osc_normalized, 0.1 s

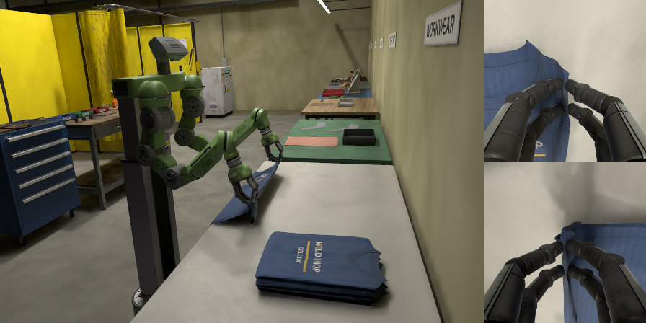R 499 -283 903, 37 1 -93, -93 -1 -37, 0, tips 18 -7 147, 18 8 148, -18 9 147, -18 -7 148. L 500 302 902, 37 1 -93, 93 1 37, 0, tips 17 6 148, 18 -10 149, -18 -7 148, -18 10 148. Base. Camera 852 -1575 1448, -27 92 -28, 96 27 -5

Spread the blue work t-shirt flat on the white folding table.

[0.061, 0.002, -0.038, 0.000, 0.000, 0.000, 1.00, 0.000, 0.000, 0.000, 0.000, 0.000, 0.000, 0.000, 0.000, 0.000, 0.000, 0.000, 0.000, 0.065, 0.000, -0.034, 0.000, 0.000, 0.000, 1.00, 0.000, 0.000, 0.000, 0.000, 0.000, 0.000, 0.000, 0.000, 0.000, 0.000, 0.000, 0.000, 0.000, 0.000, 0.000]
